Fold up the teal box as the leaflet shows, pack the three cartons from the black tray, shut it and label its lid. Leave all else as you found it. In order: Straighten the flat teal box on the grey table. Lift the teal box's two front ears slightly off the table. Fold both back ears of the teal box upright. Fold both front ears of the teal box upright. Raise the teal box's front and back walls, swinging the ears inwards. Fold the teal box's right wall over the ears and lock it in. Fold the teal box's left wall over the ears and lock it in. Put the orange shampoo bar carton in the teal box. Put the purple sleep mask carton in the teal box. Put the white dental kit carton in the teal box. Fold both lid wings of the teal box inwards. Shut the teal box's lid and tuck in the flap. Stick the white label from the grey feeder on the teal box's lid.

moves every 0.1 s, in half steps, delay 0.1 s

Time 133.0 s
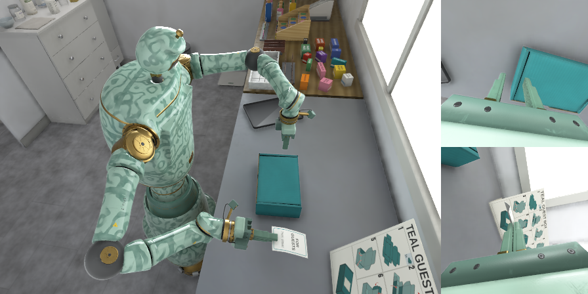C546 R529703345598513486513401498000e418664314 L550707443500600500489500401037e524647511

R514502624
R510500625500498500500
R506502617
R503502612
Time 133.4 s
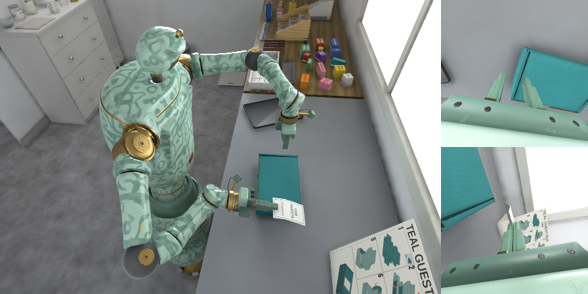C546 R532704371598514487514401498000e435679319 L550707444500600500489500401037e524647511

R498504607e564572560
R495506601e557566566
R496504595e547562570
R494506587e540558571
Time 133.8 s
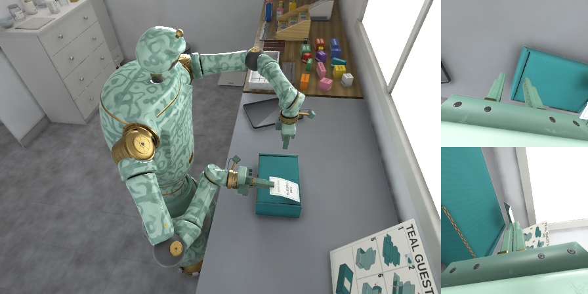C546 R532705394598514487513401498000e448695332 L550707444500600500489500401037e524647511

R493504565
R497502542
R498500521
hold
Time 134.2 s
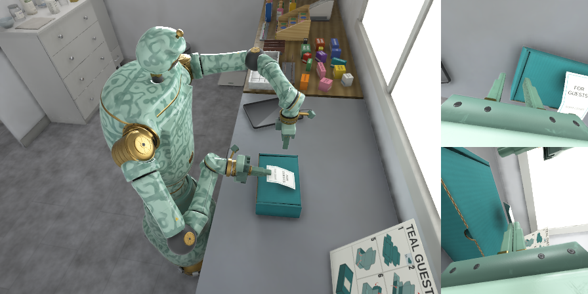C546 R531706406598514487513401498000e454705344 L550707444500600500489500401037e524647511

hold
hold
R498500500500502500500 L499500486
R498502500500506500500 L498500472
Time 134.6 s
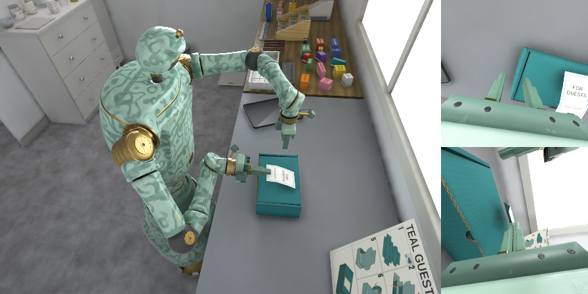C546 R531706406598514487513401498000e455705345 L550707443500600500489500401037e524647511

R498508498 L496502452
R500514498 L495504438500502500500
R500516498 L495506427
R498518500 L496506423
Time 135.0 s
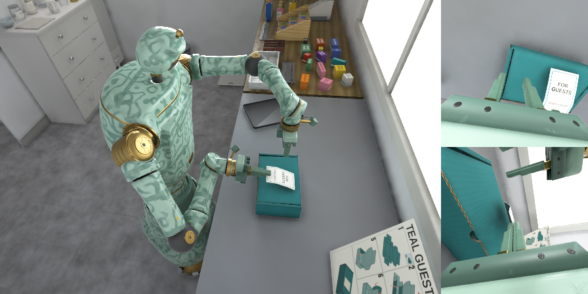C546 R531708406598514484513401498000e454707346 L549708432499600500488500401037e524648502

R496518503500500502500 L495504419500502498500
R494518501501500504500 L495504419
R492518502502500508500 L495506419
R494516501500500508500 L496512425
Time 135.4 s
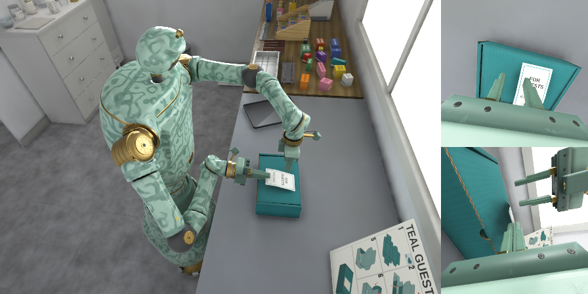C546 R530712406598516484515401497000e453708347 L548709415499600501487501401037e520650483

R496512501500500508500 L497526446
R496510501501500506500 L497538468
L499538488
L499530496
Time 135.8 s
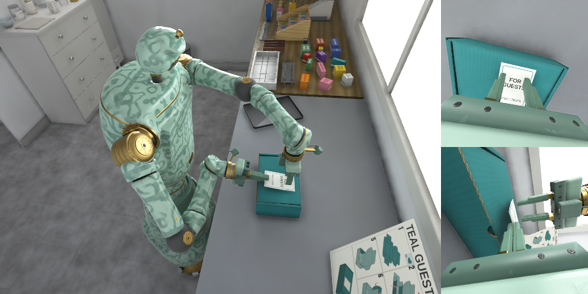C546 R529715406597521484520402497000e452708347 L548715405499600501487501401037e512654468

L502522500
R498498500500500500514 L500516500
R498496500e505494497 L500512500
R496492501500496500500
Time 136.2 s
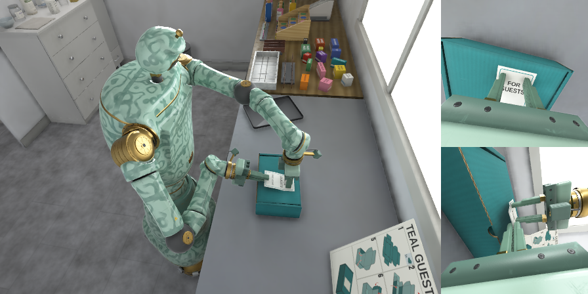C546 R529715407597521484520402497014e452708347 L548719405500600500487500401037e511657467

R486492503500484502500
R473492499500470502506
R471492478499468504500 L500510500500502500500
R478492452500470510509
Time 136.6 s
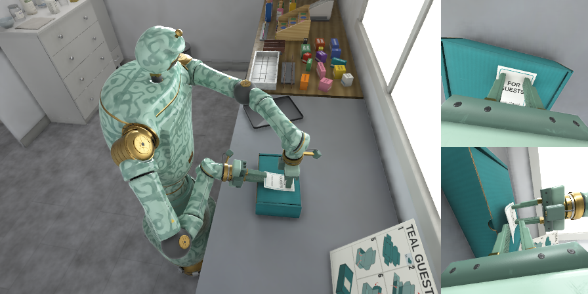C546 R525713406598522498522402500020e451703340 L548719405501600500487500401037e511657467

R484490426501478512500
R491486408503488516513e438392419 L500508500
R503476399511504522500e446400440 L494498501
R511466398518520527513e457414460 L486486503
